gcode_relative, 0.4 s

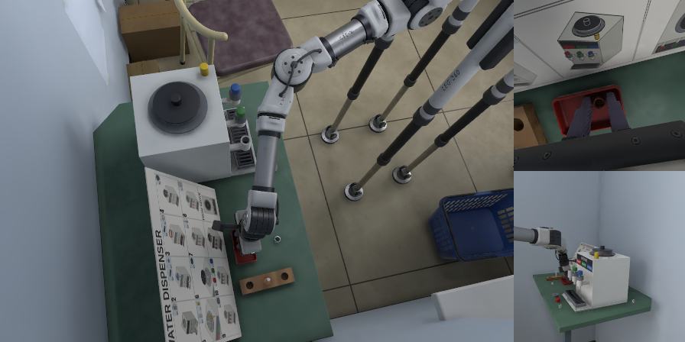R 803 367 20, 20 -3 -98, -11 -99 1, 24. Base. Camera 868 558 1121, -15 -32 -94, -95 30 5

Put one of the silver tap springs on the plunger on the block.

G91 G1 X-5.4 Y-7.0 Z23.5
